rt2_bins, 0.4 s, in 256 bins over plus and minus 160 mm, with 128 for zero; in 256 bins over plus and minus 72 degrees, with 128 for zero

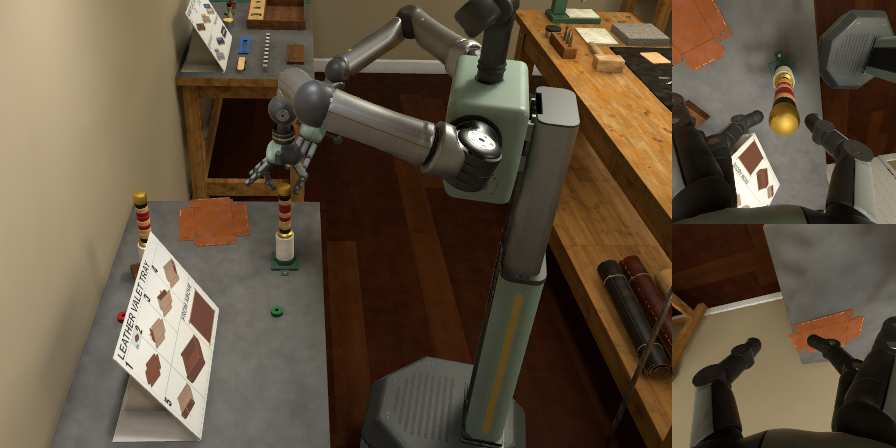R 587 -288 184, 41 4 -91, -9 100 0, 53, tips 0 -36 145, 23 103 129, 0 35 146, -23 101 131. L 548 19 264, -1 1 -100, -100 6 1, 48, tips 0 34 145, 23 -103 129, 0 -32 146, -23 -99 133. Base. Camera 115 1545 1291, 15 -80 -59, -98 -21 4

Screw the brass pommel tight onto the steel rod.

0 128 128 128 128 128 128 145 128 128 128 128 128 128 128 128 128 128 128 128 128 129 127 128 128 127 162 128 126 128 128 128 128 128 129 128 128 128 128 128 128 128
